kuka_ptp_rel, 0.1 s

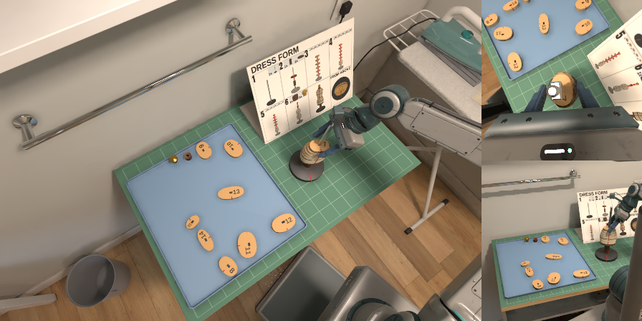R joints 94 58 80 98 -32 61 116, 489 -288 180, 31 38 -87, 78 -62 1, 58. Torso joints 507. Camera 432 135 893, 26 -29 -92, -74 -68 1

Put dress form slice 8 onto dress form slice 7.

PTP_REL {A1 0.07, A2 -0.40, A3 0.29, A4 -0.32, A5 0.45, A6 0.48, A7 -0.07}
